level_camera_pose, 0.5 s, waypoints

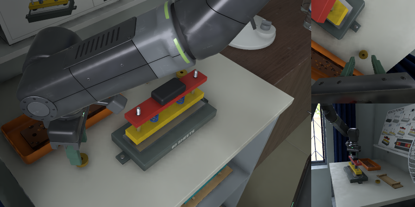R -135 525 369, 0 100 0, -3 0 -100, 44. Camera 576, 2 73 69, 100 -3 0
R466631342500600500497500400044

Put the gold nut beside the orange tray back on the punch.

R466640342500600500496500400044
